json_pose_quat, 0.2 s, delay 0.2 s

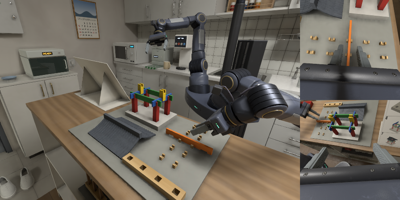R 410 -108 1202, 29 70 -66, 83 -53 -19, 110. L 365 433 970, 45 -56 -70, -78 -63 0, 32. Base. Camera 610 846 1269, -16 -91 -38, -99 17 1
{"right": {"position": [0.410, -0.108, 1.202], "rotation": [0.272, -0.816, -0.403, -0.314], "gripper": 0.110}, "left": {"position": [0.365, 0.433, 0.970], "rotation": [0.169, 0.832, -0.395, 0.350], "gripper": 0.032}, "base": [0.000, 0.000, 0.000]}

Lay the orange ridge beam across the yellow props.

{"right": {"rotation": [0.272, -0.815, -0.403, -0.314]}, "left": {"position": [0.366, 0.433, 0.967], "rotation": [0.168, 0.833, -0.393, 0.351]}}
